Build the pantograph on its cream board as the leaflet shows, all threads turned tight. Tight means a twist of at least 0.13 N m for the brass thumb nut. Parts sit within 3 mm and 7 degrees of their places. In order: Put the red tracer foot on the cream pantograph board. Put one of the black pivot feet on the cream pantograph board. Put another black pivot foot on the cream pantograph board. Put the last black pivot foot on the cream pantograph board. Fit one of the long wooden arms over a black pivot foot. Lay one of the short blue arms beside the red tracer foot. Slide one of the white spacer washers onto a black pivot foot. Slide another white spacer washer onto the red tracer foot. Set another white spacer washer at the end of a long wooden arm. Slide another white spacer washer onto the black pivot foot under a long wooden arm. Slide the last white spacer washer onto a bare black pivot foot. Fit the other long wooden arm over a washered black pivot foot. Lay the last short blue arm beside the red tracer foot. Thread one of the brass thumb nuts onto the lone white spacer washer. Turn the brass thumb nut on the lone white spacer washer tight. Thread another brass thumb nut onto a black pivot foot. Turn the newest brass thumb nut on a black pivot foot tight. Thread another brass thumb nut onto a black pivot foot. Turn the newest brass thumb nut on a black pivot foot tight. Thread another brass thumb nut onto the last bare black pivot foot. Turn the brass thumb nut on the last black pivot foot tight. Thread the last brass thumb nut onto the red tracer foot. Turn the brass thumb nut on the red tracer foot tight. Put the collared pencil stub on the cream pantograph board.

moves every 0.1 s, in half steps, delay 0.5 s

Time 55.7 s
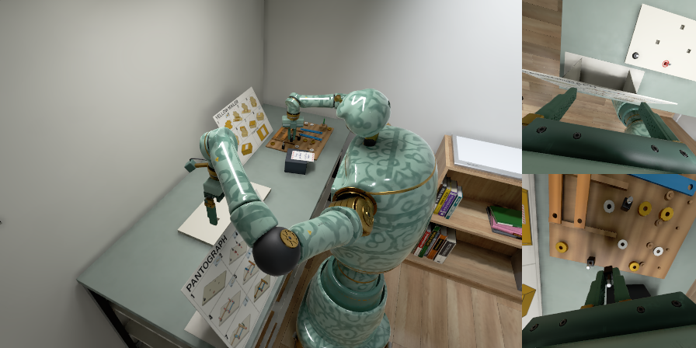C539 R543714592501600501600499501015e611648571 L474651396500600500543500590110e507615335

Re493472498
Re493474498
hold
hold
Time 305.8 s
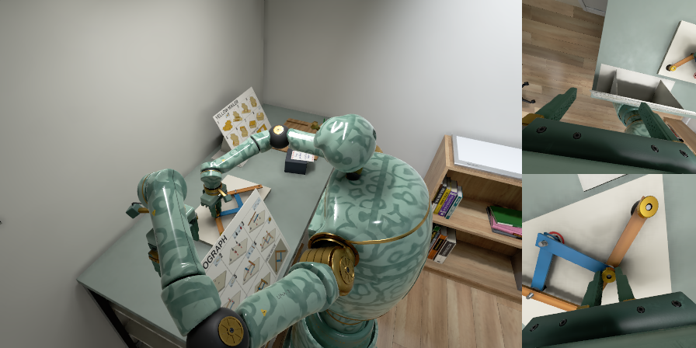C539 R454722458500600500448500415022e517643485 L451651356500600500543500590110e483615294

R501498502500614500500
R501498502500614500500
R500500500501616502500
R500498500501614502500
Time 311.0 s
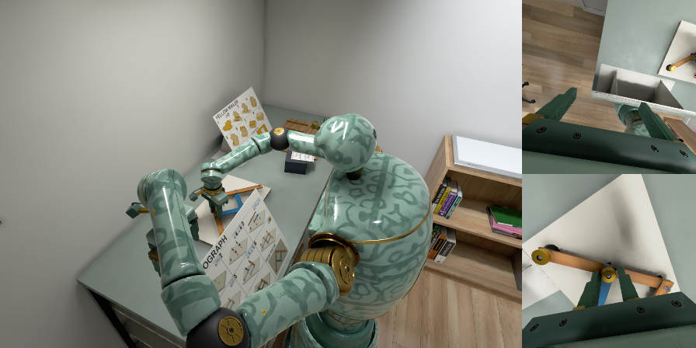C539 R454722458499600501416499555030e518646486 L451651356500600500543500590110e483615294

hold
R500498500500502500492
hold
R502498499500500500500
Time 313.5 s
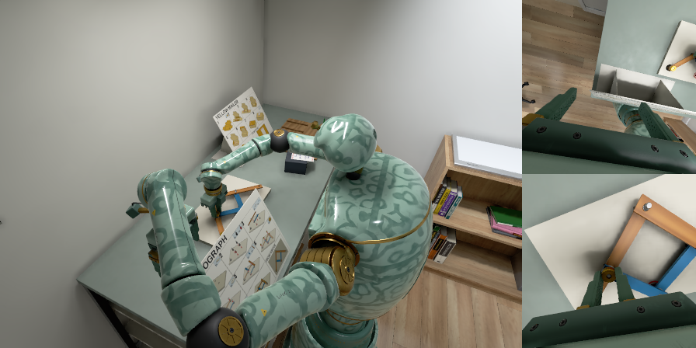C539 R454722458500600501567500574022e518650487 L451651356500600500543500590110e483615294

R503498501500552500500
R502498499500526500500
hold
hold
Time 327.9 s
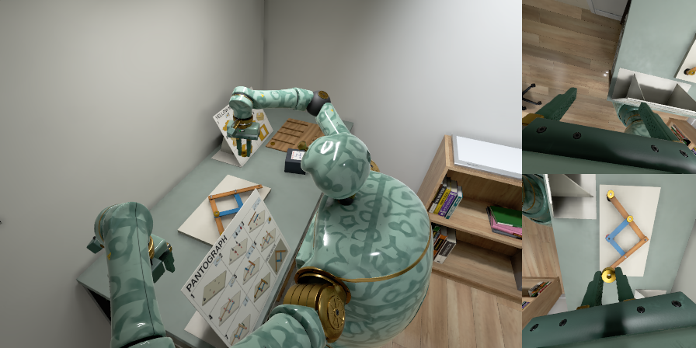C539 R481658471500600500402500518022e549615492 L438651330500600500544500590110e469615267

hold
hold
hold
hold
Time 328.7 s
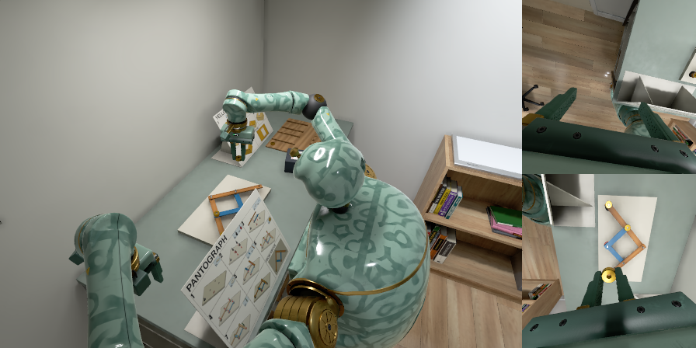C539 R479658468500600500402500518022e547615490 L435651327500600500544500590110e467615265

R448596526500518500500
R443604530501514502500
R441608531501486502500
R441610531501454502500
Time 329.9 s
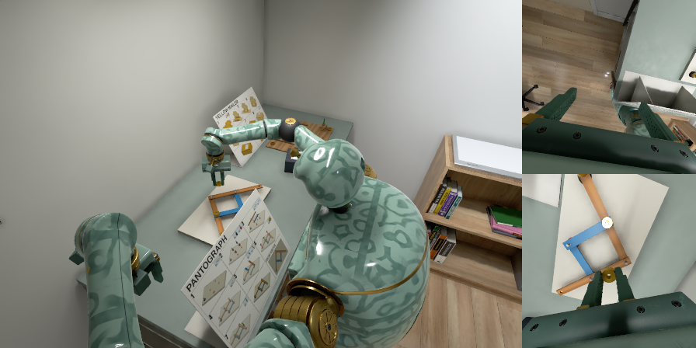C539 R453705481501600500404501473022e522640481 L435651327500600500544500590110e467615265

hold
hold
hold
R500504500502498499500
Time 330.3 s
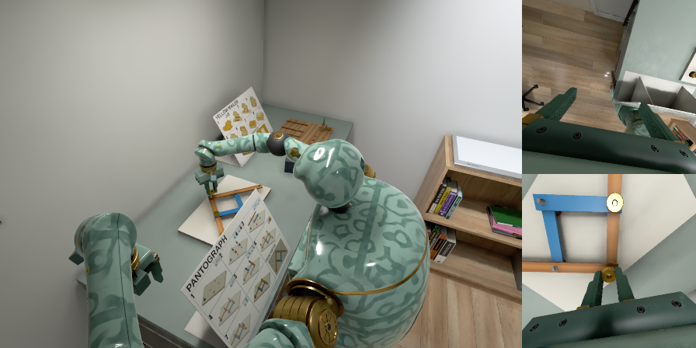C539 R446718485500600500419500441022e516647475 L435651327500600500544500590110e467615265

R497510499
R497512499
R500508500
R502506499
R502506499
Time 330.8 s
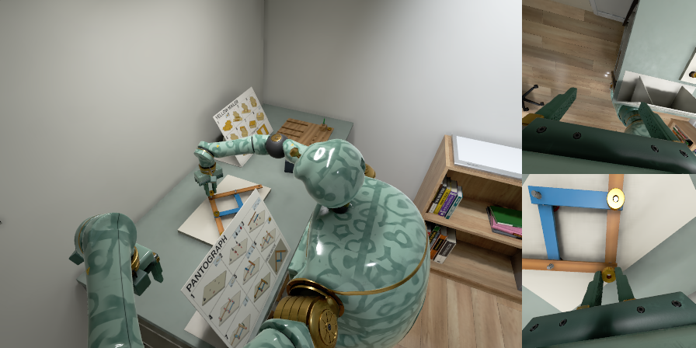C539 R445718485500600500419501441022e516648475 L435651327500600500544500590110e467615265

R500506500
R500504500
hold
hold
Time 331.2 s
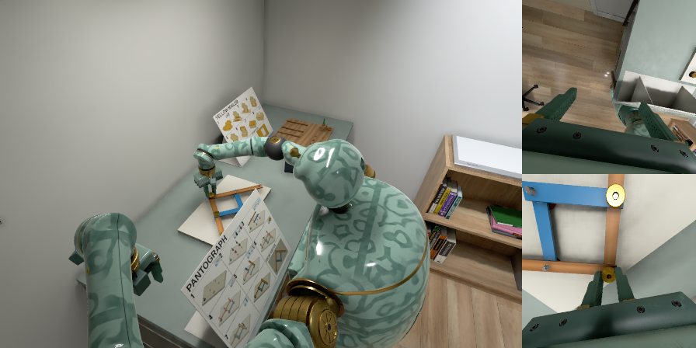C539 R445720485500600501420501440022e515649474 L435651327500600500544500590110e467615265

R503500501500544500500
R503500501500588500500
R503500501500608500500
R503500501500612500500
R501500502500612500500
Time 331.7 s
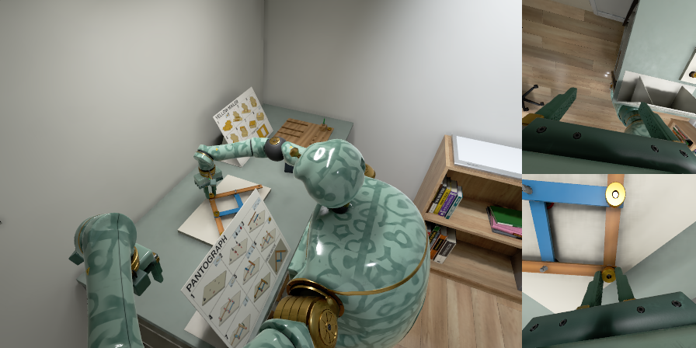C539 R445721485500600501420501440022e515650474 L435651327500600500544500590110e467615265

R500500500502610499500
R500500500502608499500
R502500499501610502500
R503500501501612502500
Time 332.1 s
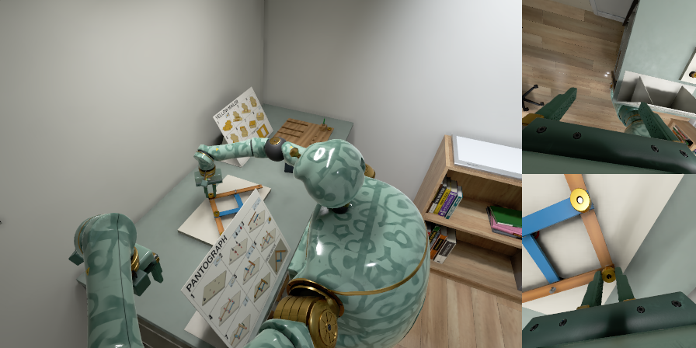C539 R445721485500600500400500496022e515650474 L435651327500600500544500590110e467615265

R503498501500610500500
R501498502500608500500
R501498502502612499500
R503498501502612499500
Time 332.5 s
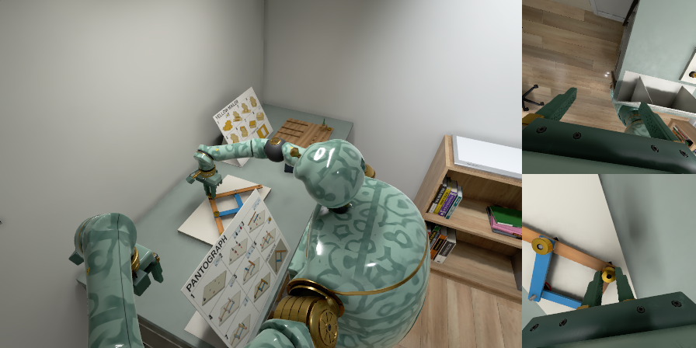C539 R445721485500600501427500569022e515651474 L435651327500600500544500590110e467615265

R501498502502610499500
R501498502500610500500
R501498502500610500500
R503498501502610499500e503512501
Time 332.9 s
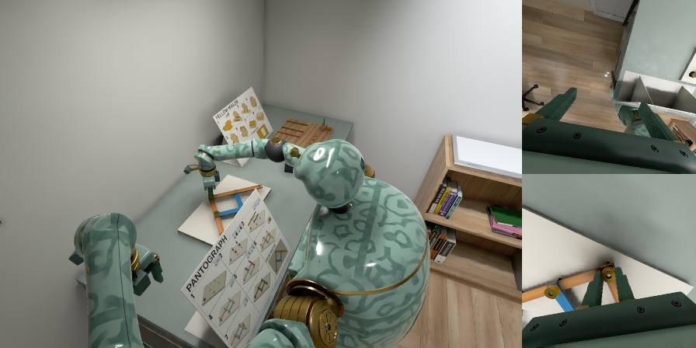C539 R445721485500600500499500600022e516652474 L435651327500600500544500590110e467615265

R503498501502610499500
R503498501500610500500
R502498499500610500500
R500498500502610499500
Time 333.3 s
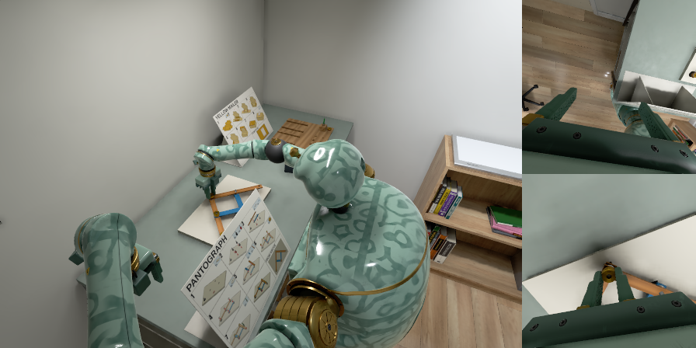C539 R445721485500600500571500571022e516653474 L435651327500600500544500590110e467615265

R500498500502610499500
R503498501500610500500
R503498501500610500500
R503498501500610500500
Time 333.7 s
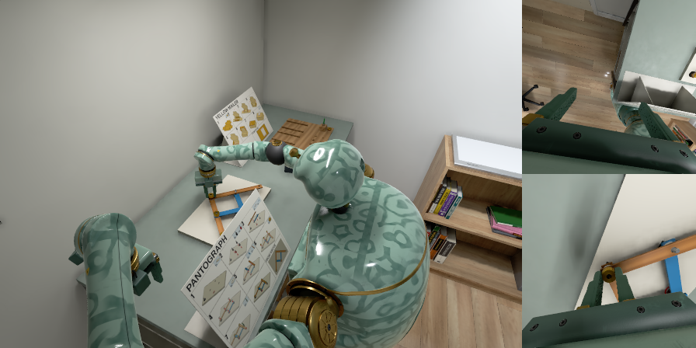C539 R445722485500600500600500499022e516655475 L435651327500600500544500590110e467615265

R500498500500610500500
R501498502500610500500
R501498502502604499500
R501498502502580499500
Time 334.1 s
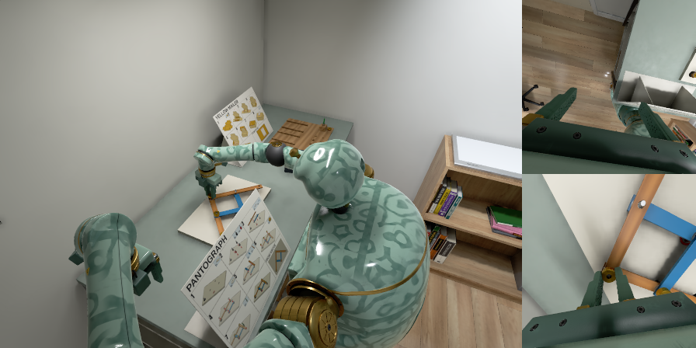C539 R445722485500600501569500428022e516656474 L435651327500600500544500590110e467615265

R503498501501548502510
R503498501501522502508
R502498499500500500500
R499500498502458499500
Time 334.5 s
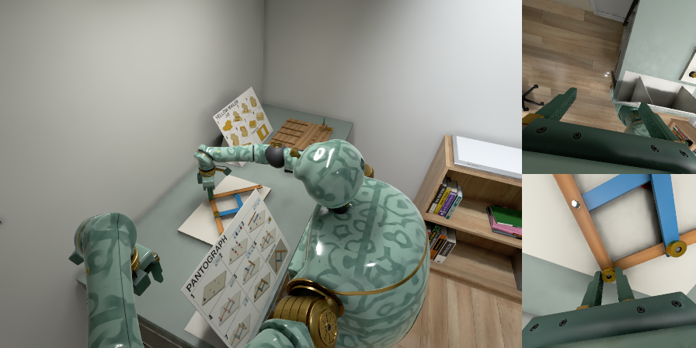C539 R445722485500600500497500400022e516658474 L435651327500600500544500590110e467615265

R499500498502416499500
R500498500500396500500
R502498499500390500500
R502498499500390500500
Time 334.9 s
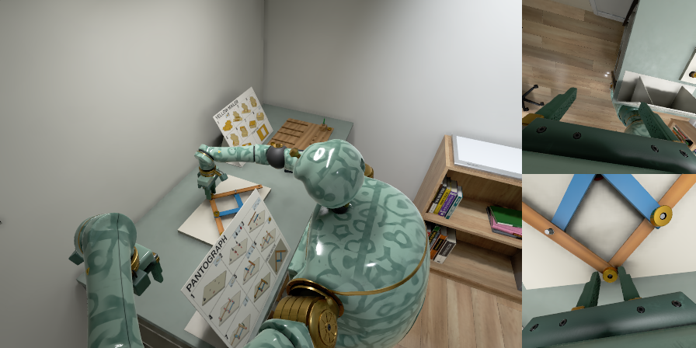C539 R445721485500600501466501406030e516658474 L435651327500600500544500590110e467615265

R502498499500392500500
R500498500500392500500
R500498500500392500500
R500500500500392500500
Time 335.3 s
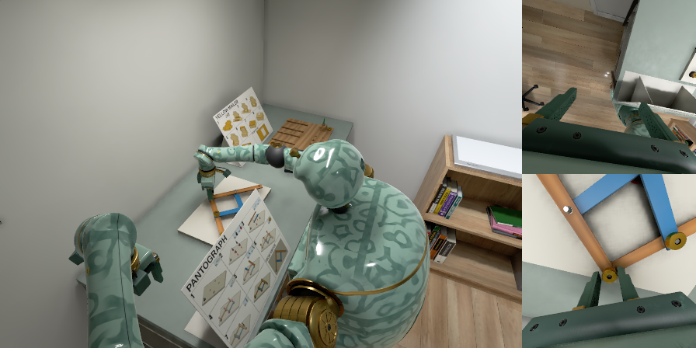C539 R445721485500600501524501403030e516657474 L435651327500600500544500590110e467615265

R502500499500392500500
R502498499500392500500
R500498500500392500500
R500498500502392499500
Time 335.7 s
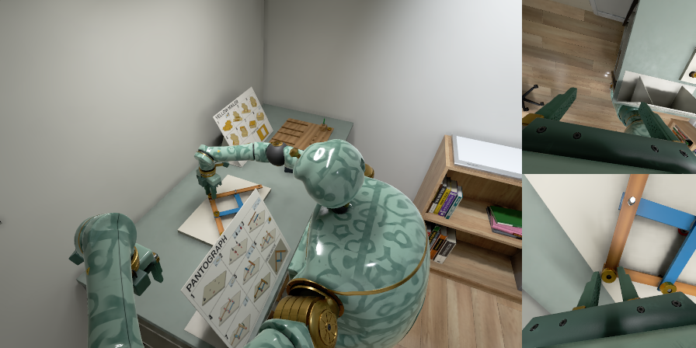C539 R445721485500600501586501449030e516655474 L435651327500600500544500590110e467615265

R500498500500390500500
R502498499500392500500
R502498499500392500500
R502500499500392500500
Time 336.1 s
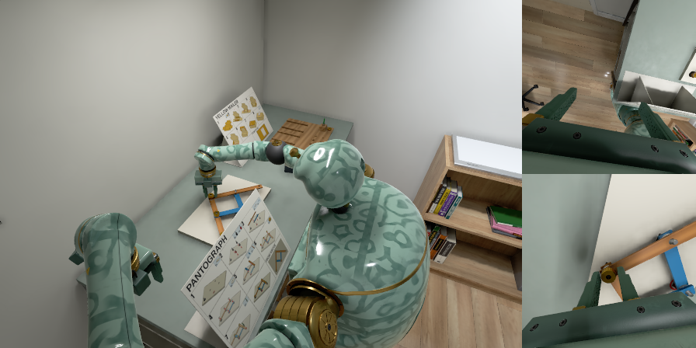C539 R445721485500600501597500524030e516654474 L435651327500600500544500590110e467615265

R500500500500390500500
R500500500500390500500
R500498500500390500500
R502498499500392500500
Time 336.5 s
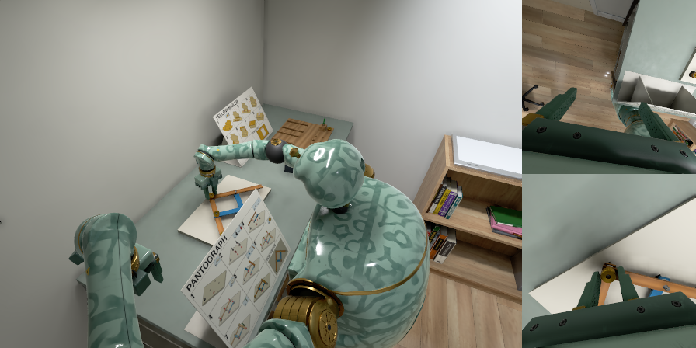C539 R445721485500600501552499585030e516652474 L435651327500600500544500590110e467615265

R502498499500392500500
R500498500500392500500
R500498500500392500500
R500498500500392500500
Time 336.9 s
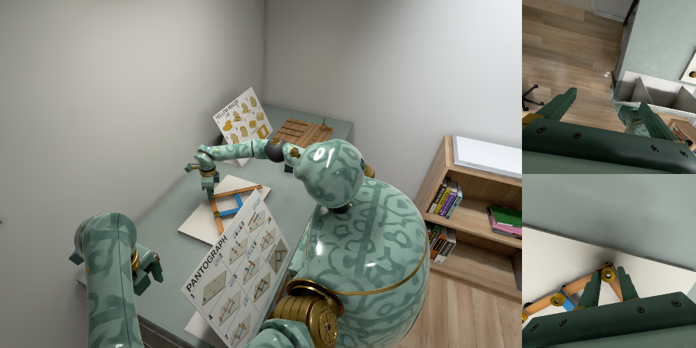C539 R445722485500600501476499597030e515651474 L435651327500600500544500590110e467615265

R502500499500392500500
R502500499500392500500
R502498499500398500500
R500498500500436500500
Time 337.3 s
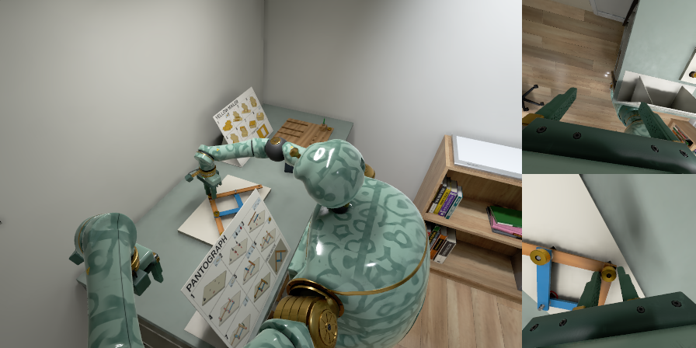C539 R445721485500600501414499552030e515650474 L435651327500600500544500590110e467615265

R500498500500476500500
hold
R502498499500500500486
hold
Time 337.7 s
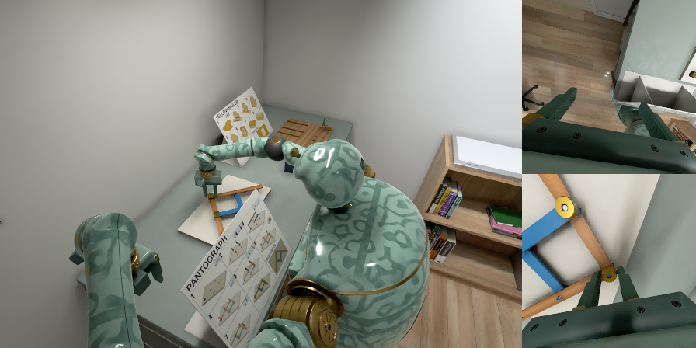C539 R445722485500600501403500476030e515649474 L435651327500600500544500590110e467615265

hold
hold
hold
R500500500500500500492
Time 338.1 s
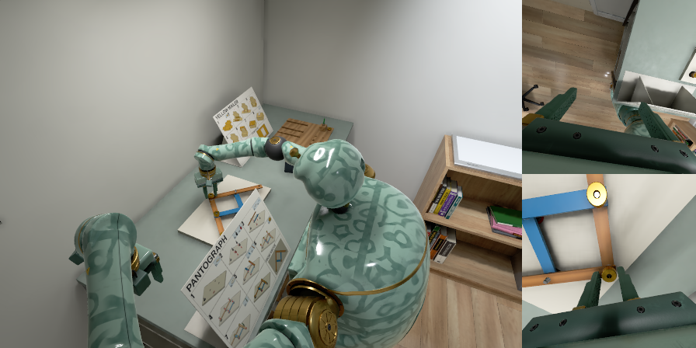C539 R445722485500600501409500458030e515649474 L435651327500600500544500590110e467615265

hold
hold
R502500499500546500500
R502500499500592500500
R502500499500614500500
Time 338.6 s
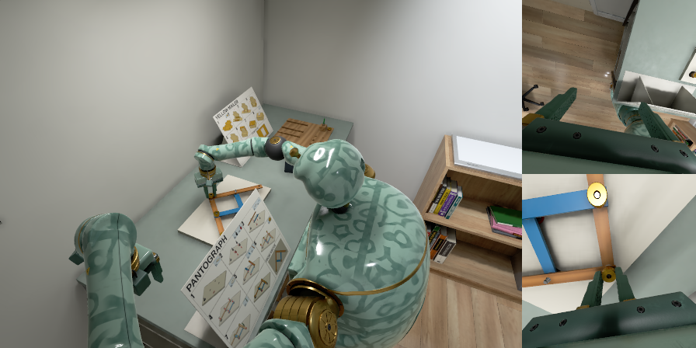C539 R445721485500600501409500458023e515649474 L435651327500600500544500590110e467615265

R502500499500614500500
R500500500500616500500
R501500502500614500500
R501500502501614502500e506512504
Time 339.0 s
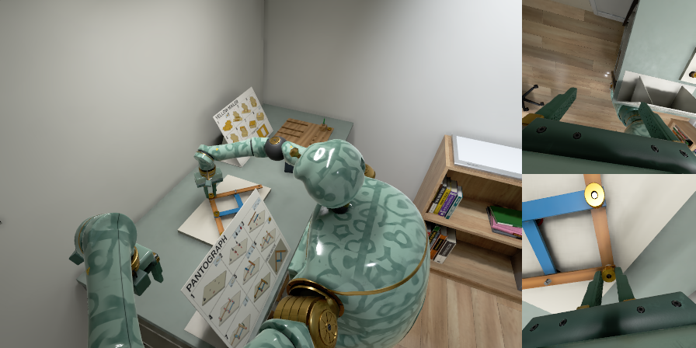C539 R445721485500600501402500478022e515650474 L435651327500600500544500590110e467615265

R501500502501614502500
R501500502500614500500
R500500500500614500500
R500500500502614499500
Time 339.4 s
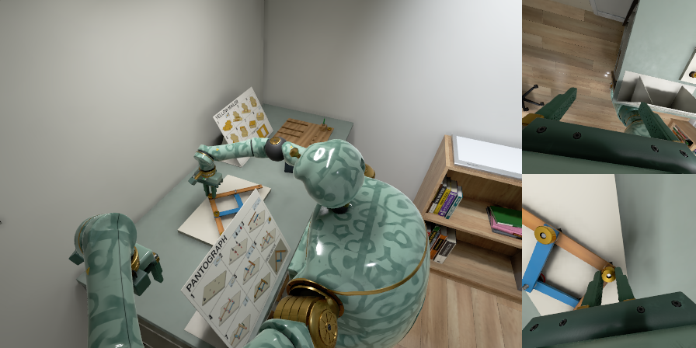C539 R445722485500600501418500557022e515650474 L435651327500600500544500590110e467615265

R501500502502614499500
R501500502502614499500
R501500502503614501500
R503500501503614501500
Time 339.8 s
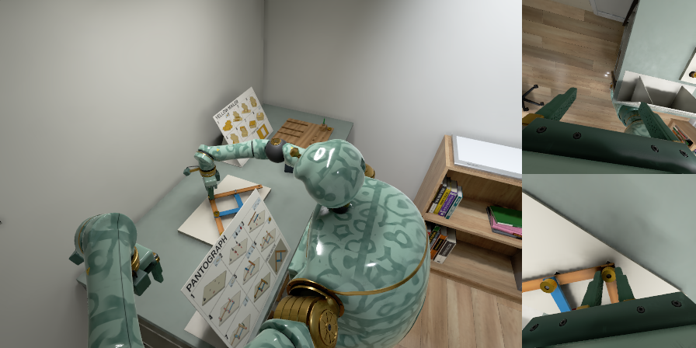C539 R445722485500600500486500599022e515652474 L435651327500600500544500590110e467615265

R503500501500614500500
R503500501500614500500
R503500501500614500500
R503500501500614500500
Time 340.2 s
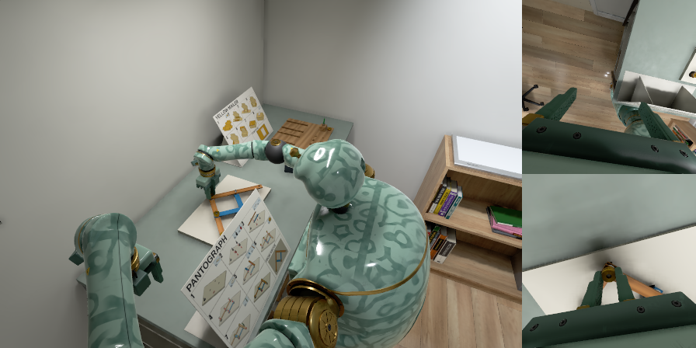C539 R445722484500600501564499577022e515653474 L435651327500600500544500590110e467615265

R501500502500614500500
R501500502499616498500
R503500501500614500500
R503500501502614499500
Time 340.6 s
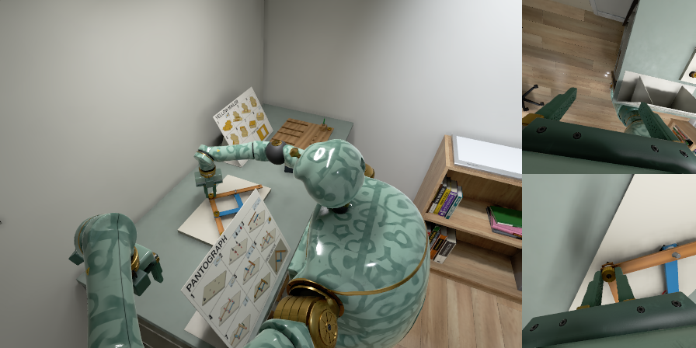C539 R445722484500600501600500506022e516654475 L435651327500600500544500590110e467615265

R503500501500614500500
R501500502500616500500
R500500500500610500500
R500500500500582500500
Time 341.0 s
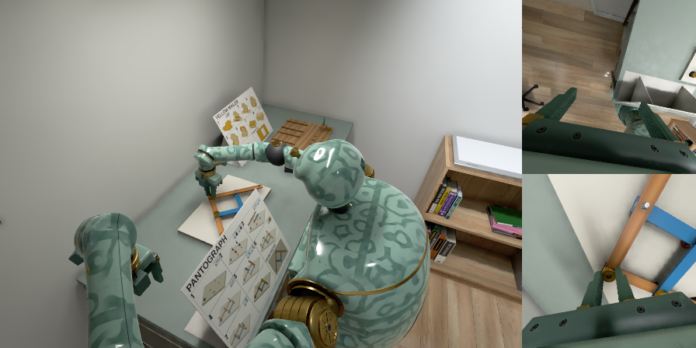C539 R445722485500600500572500430022e516656474 L435651327500600500544500590110e467615265

R503500501500550500510
R503500501500522500508
hold
hold
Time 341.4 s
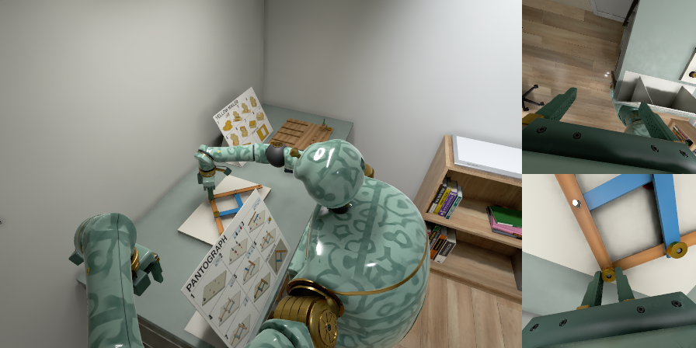C539 R445722485500600501497501400022e516657474 L435651327500600500544500590110e467615265

R500498500
hold
R499498498500494500500
R502498499500458500500
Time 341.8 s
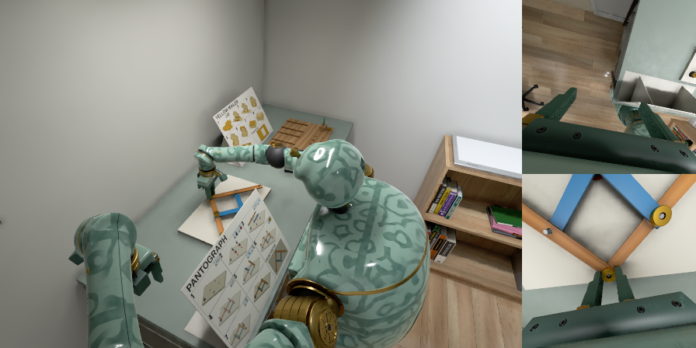C539 R445722485500600500466500406022e516658474 L435651327500600500544500590110e467615265

R502498499500416500500
R502498499500394500500
R500500500500394500500
R500500500500392500500
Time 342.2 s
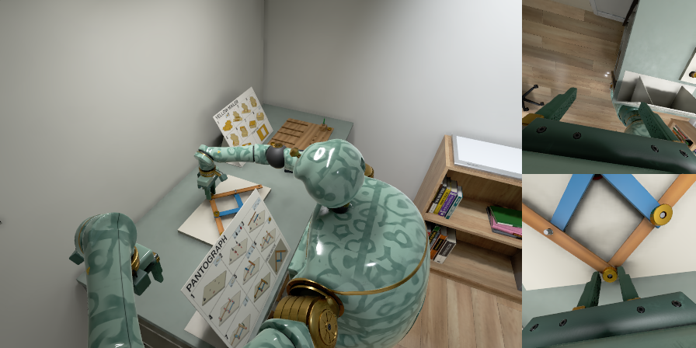C539 R445722485500600501466501406030e516658474 L435651327500600500544500590110e467615265

R500498500500392500500
R502498499500392500500
R502498499500392500500
R502500499500392500500
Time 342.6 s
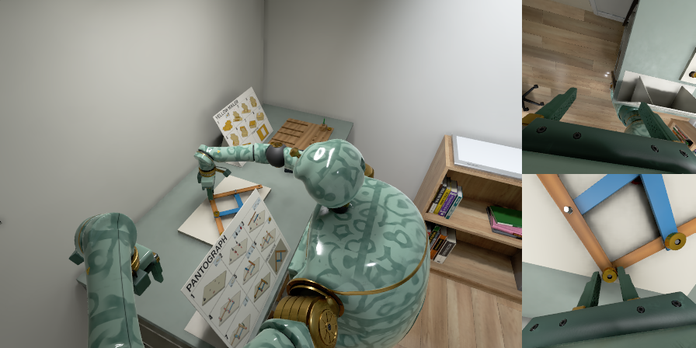C539 R445722485500600501524500403030e516656474 L435651327500600500544500590110e467615265

R500500500501392502500
R500498500501390502500
R500498500500392500500
R500498500500392500500
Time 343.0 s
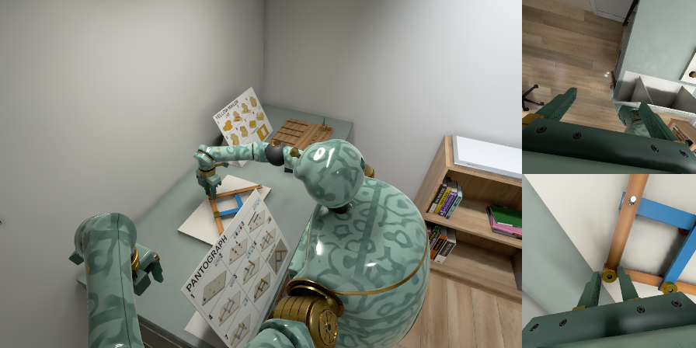C539 R445722485501600501585500448030e516655474 L435651327500600500544500590110e467615265

R502500499500390500500
R502498499500390500500
R502498499500392500500
R500498500500392500500
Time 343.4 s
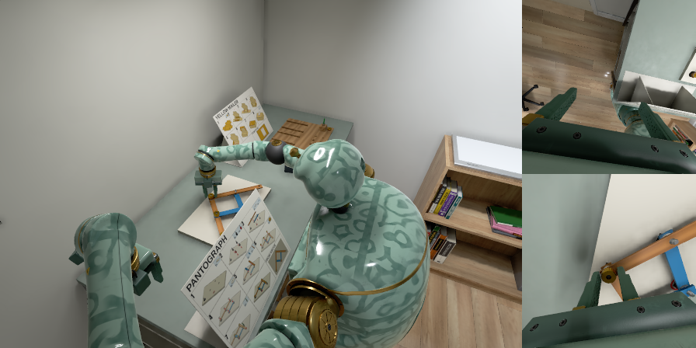C539 R445722485500600501597500524030e516653474 L435651327500600500544500590110e467615265

R500500500500392500500
R500498500500392500500
R502498499500392500500
R502498499500392500500
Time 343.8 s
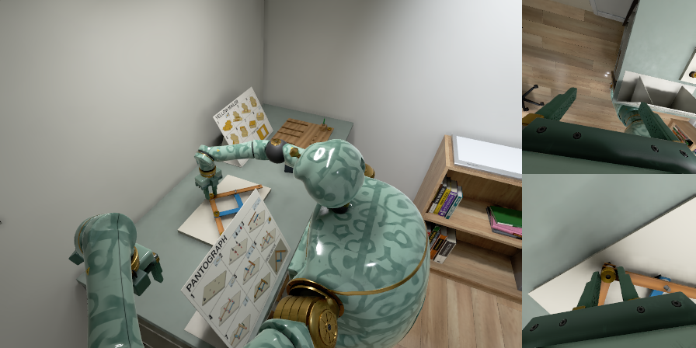C539 R445722485500600501552499586030e515652474 L435651327500600500544500590110e467615265

R500500500500392500500
R500498500500392500500
R500498500500392500500
R502498499500390500500
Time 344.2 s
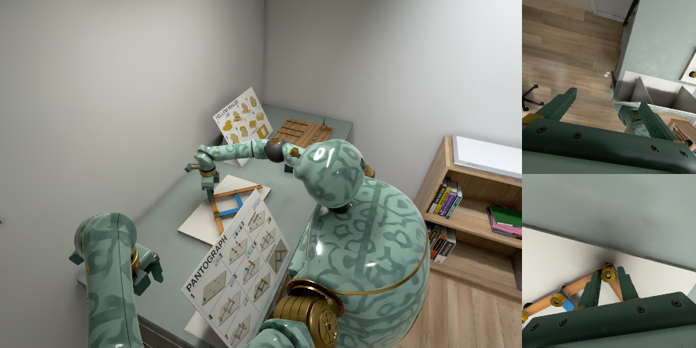C539 R445722485500600501476499597030e515651474 L435651327500600500544500590110e467615265

R502500499500392500500
R502500499500392500500
R502500499500398500500
R500498500500434500500
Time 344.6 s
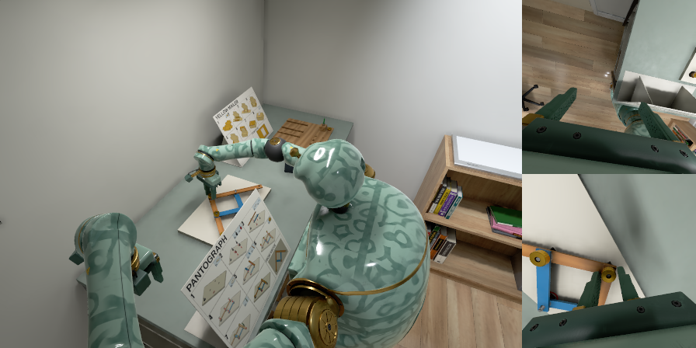C539 R445722485500600501415500552030e515650474 L435651327500600500544500590110e467615265

hold
hold
R502498499500500500486
hold
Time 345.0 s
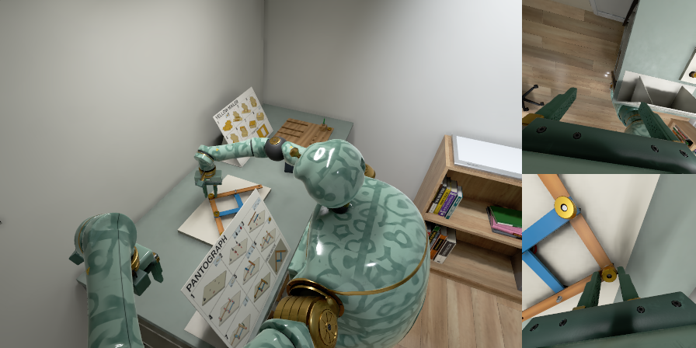C539 R445722485500600501403500476030e515649474 L435651327500600500544500590110e467615265

hold
hold
hold
hold
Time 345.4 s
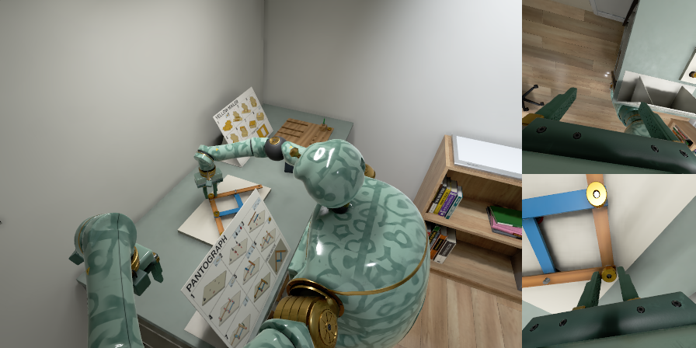C539 R445722485500600501409500458030e515649474 L435651327500600500544500590110e467615265

hold
hold
R500500500500546500492
R500500500500592500500
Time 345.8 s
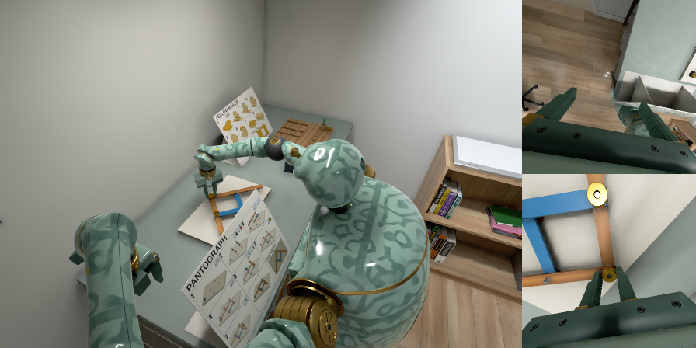C539 R445722485500600501409500458022e515649474 L435651327500600500544500590110e467615265

R500500500500614500500
R502500499501614502500e506512506
R501500502501616502500
R501500502501616502500
R501500502500614500500
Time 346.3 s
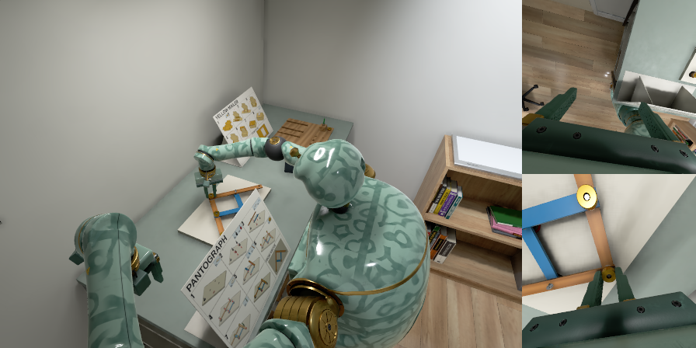C539 R445722485500600501401500488022e515650473 L435651327500600500544500590110e467615265

R501500502500614500500
R501500502501614502500
R501500502503614501500
R501500502502614499500
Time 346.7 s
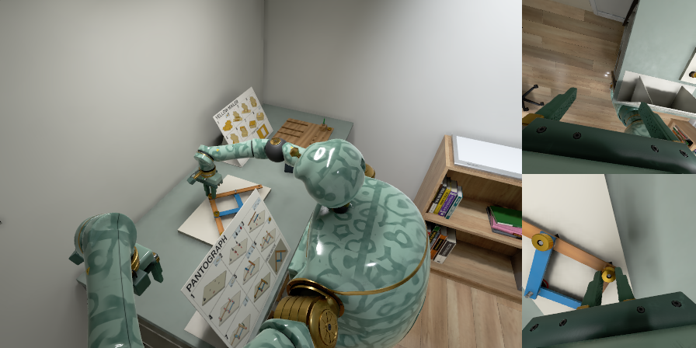C539 R445722485500600501424500565022e515651474 L435651327500600500544500590110e467615265

R501500502502614499500
R501500502502616499500
R503500501500614500500
R503500501500614500500
